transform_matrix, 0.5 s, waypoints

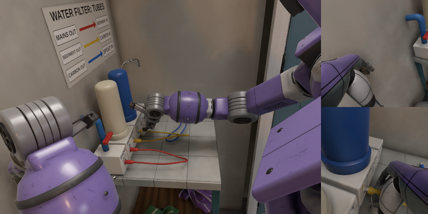R 663 -203 25, 33 26 -91, 40 -91 -12, 2, tips 16 34 105, 18 58 108, 7 45 63, -10 43 56. L 526 248 221, 0 0 -100, -100 0 0, 96, tips 15 12 123, 21 -106 124, 4 -106 125, -13 -107 122. Base. Camera 145 364 555, 51 -71 -48, -84 -54 -10
right matrix: 0.857 0.397 0.329 0.663 0.320 -0.910 0.264 -0.203 0.404 -0.121 -0.907 0.025; gripper: 0.002; thumb: 0.016 0.034 0.105; index: 0.018 0.058 0.108; middle: 0.007 0.045 0.063; ring: -0.010 0.043 0.056
left matrix: 0.000 -1.000 0.000 0.526 -1.000 0.000 0.000 0.248 0.000 0.000 -1.000 0.221; gripper: 0.096; thumb: 0.015 0.012 0.123; index: 0.021 -0.106 0.124; middle: 0.004 -0.106 0.125; ring: -0.013 -0.107 0.122
base: 0.000 0.000 0.000

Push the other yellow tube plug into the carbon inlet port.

right matrix: 0.856 0.399 0.329 0.677 0.322 -0.909 0.265 -0.195 0.405 -0.120 -0.906 0.027; gripper: 0.000; thumb: 0.020 0.050 0.098; index: 0.022 0.043 0.098; middle: 0.007 0.045 0.062; ring: -0.010 0.043 0.055
left matrix: 0.000 -1.000 -0.001 0.526 -1.000 0.000 0.000 0.248 0.000 0.001 -1.000 0.221
